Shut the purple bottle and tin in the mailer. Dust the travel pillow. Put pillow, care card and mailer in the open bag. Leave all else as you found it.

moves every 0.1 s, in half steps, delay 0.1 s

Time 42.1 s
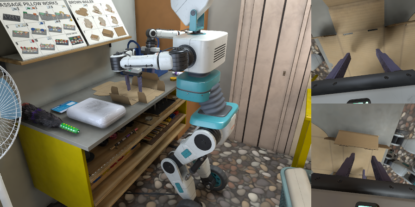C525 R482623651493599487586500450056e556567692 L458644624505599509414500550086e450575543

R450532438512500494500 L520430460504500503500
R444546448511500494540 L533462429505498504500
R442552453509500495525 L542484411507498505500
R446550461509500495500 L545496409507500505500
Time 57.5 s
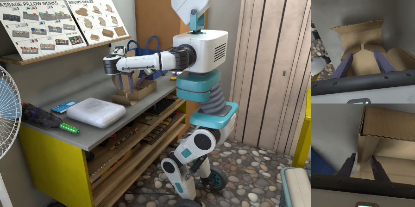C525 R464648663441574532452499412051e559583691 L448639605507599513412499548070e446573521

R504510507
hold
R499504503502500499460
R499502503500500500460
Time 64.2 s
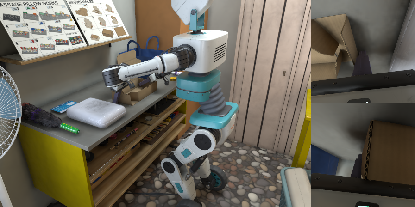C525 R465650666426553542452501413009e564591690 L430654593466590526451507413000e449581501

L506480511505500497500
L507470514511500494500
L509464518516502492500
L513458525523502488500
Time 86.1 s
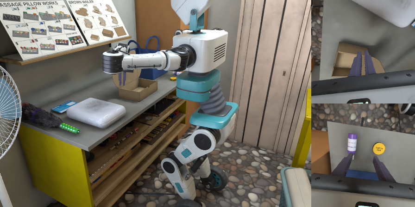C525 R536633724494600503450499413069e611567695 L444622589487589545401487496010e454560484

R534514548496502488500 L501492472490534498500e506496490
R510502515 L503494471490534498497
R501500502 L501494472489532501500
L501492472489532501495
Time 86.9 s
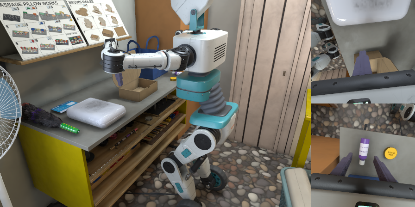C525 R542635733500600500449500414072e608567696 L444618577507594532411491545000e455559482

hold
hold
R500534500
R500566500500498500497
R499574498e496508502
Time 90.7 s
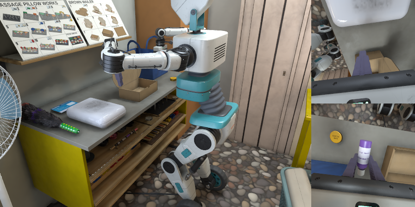C525 R502624678500600501451501413034e576562698 L444618577508595531412492546000e455559482

R438498415498500501500
R438502415
R438504415
R438504415
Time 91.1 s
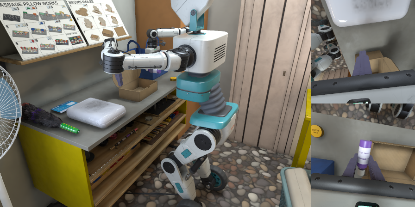C525 R488624659500600500451500413034e558561692 L444618577508595531412492546000e455559483

R438504415e421496451
R438506415e421494444
R438506415e428496440
R438506415
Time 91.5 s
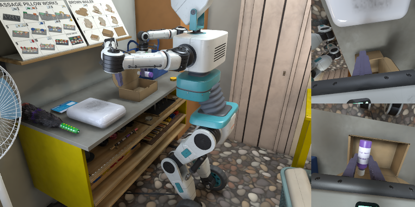C525 R474626641501600500451501413034e540561681 L444618577508595532412492546000e455559483

R438504415
R443504421
R465502450
hold
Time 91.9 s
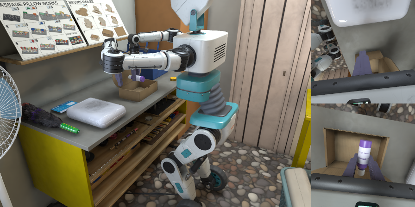C525 R461627623501600500452501413034e525561666 L444618577508595532412492546000e455559483

hold
R501500502
R500508500
R502546499
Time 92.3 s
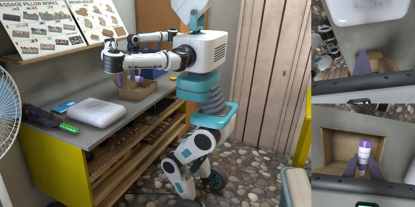C525 R461627623500600500451500413034e524562664 L444618577508595532412492546000e455559482

R506586499e499538503
R506602499500498500500
R505594497
R504570498
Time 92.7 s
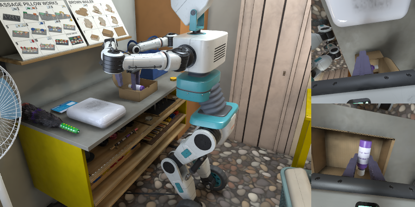C525 R462645622500600500452500412034e523569664 L444618577508595532412492546000e455559482

R500544500500500500510
R498520501500500500506
hold
hold
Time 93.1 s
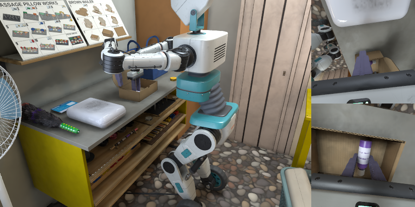C525 R462653622500600500452500412044e523575663 L444618577508595532412492546000e455559482

hold
hold
R501500502500500500510
hold
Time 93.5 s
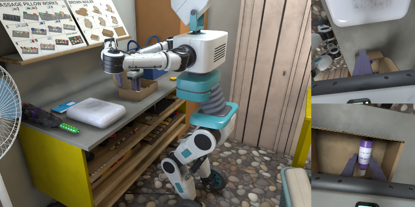C525 R462653622500600500452500412040e524575664 L444618577508595532412492546000e455559482

hold
hold
R502496499
R502468499
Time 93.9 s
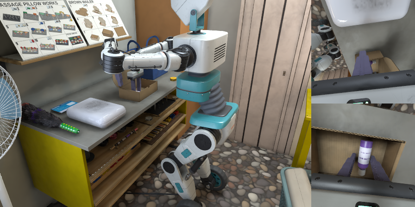C525 R462653622500600500452500412050e524575664 L444618577508595532412492546000e455559482

R499440498
R499428498e499460503
R500428500e499456503
R500428500
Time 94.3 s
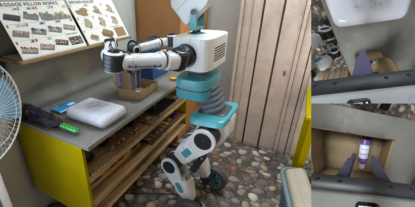C525 R462640622500600500452500412050e524570665 L444618577508595532412492546000e455559482

R503432505500500500506
R525454535
R548480565500500500512
R557492579
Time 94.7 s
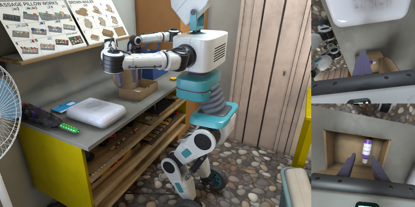C525 R466629627500600500452500412050e526562668 L444618577508595532412492546000e455559482

R559494580499500498518e565492565
R558494578
R557492579499500498525
R558492578
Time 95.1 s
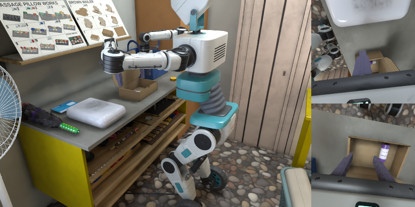C525 R479627645499600500452499412075e541561683 L444618577508595532412492546000e455559482

R558494578502500499505
R558494578
R558496578501500497504e578498534
R560502577e577498527
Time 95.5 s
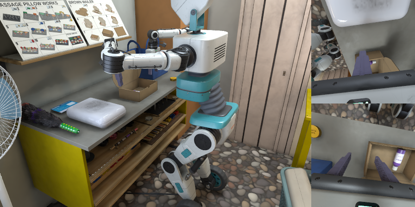C525 R492625662499600500452500412084e558562692 L444618577508595532412492546000e455559482

R560508577e579500522
R560512577500502500500 Le500500500
R559514575500502500503 L500498500
R562520572
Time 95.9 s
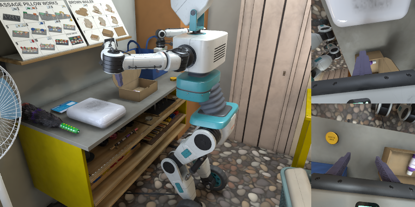C525 R505627679499600500452499412087e576562697 L444618577508595532412492546000e455559482

R562526572
R560524572502502499500
R562524572502502499503
R562524572
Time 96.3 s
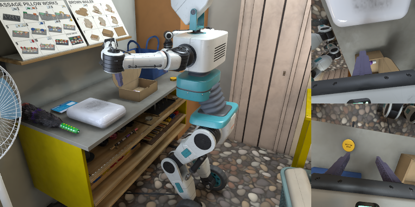C525 R519632694500600500451500413090e593565698 L444618577508595532412492546000e455559482

R557522567500502500500
R536514542
hold
hold
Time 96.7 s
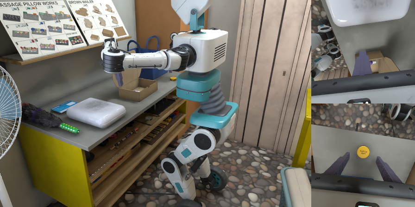C525 R530636705499600499450499413090e604566697 L444618577508595532412492546000e455558482

hold
hold
hold
R500534500
R499566498
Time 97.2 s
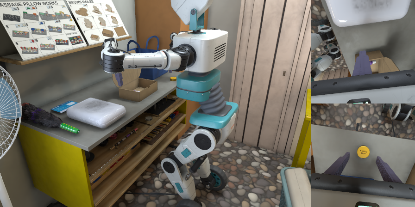C525 R529636705500600500450500413090e604566697 L444618577508595532412492546000e455558482

R500572500
R498562501
R498548501
R500534500
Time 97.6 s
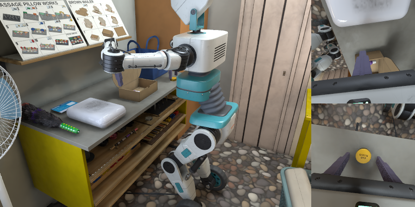C525 R529650705500600500450500413090e603570697 L444618577508595532412492546000e455558482

R500516500
hold
hold
R500500500500500500460
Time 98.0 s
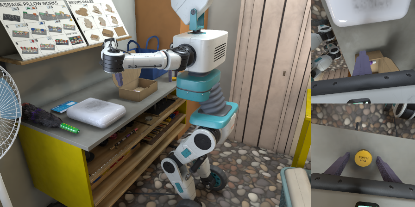C525 R529655705500600500450500413090e602571697 L444618577508595532412492546000e455558482

R500500500500500500460
R500500500500500500460
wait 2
R500500500500500500480
hold
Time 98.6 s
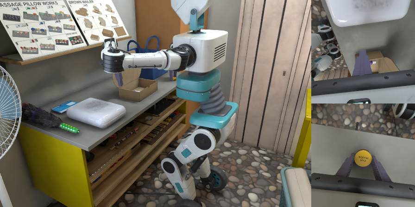C525 R529655705500600500450500413054e602571697 L444618577508595532412492546000e455558482

hold
R500500500500500500494
hold
R500494500
R499462498
R494430492
R477424474
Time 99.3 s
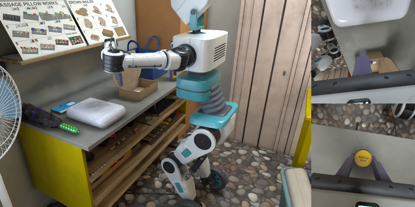C525 R529649705499600500450500413054e603570697 L444618577508595532412492546000e455558482

R458432454e462480509
R445440441499498498500e445480506
R439448435e435482505
R435454432500498500500
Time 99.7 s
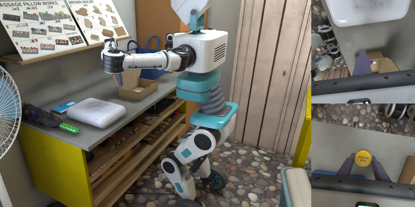C525 R519635695500600500451500413054e596566698 L444618577508595532412492546000e455559482

R435458430
R434464426
R434472424
R433482422500498500500
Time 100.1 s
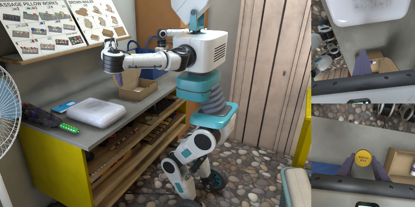C525 R504626679500600500452500413054e579563698 L444618577508595532412492546000e455559482

R432490421e416486476
R433500420 Le500498500
R435504419
R435508419
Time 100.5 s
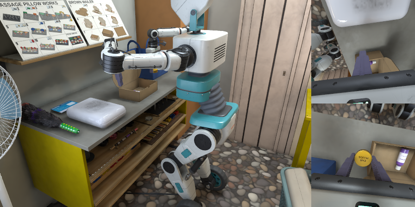C525 R489624662501600501452501412054e560560693 L444618577508595532412492546000e455559482

R434510417
R433508418
R438506424
R464504453
